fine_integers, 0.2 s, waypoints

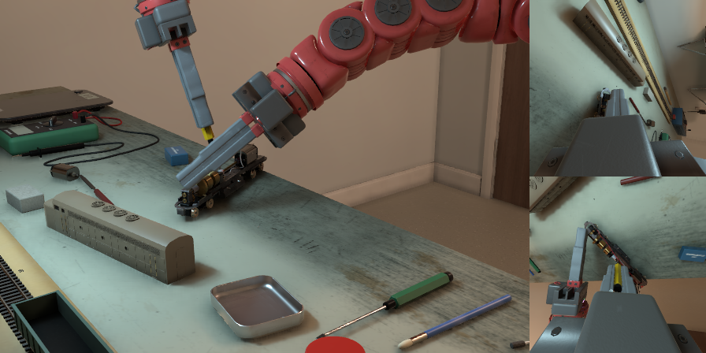R 594 -254 946, -15 27 -95, -33 -92 -21, 10. L 655 -185 899, 79 -23 -57, 43 -45 78, 0. Camera 991 447 1140, -54 -78 -32, -82 58 -3
59407,-25415,94606,-28437,4648,2757,987,65488,-18541,89944,20551,10886,8763,0

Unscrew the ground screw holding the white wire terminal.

59419,-25348,94464,-28454,4730,2762,54,65461,-18515,89705,20632,10907,8692,0
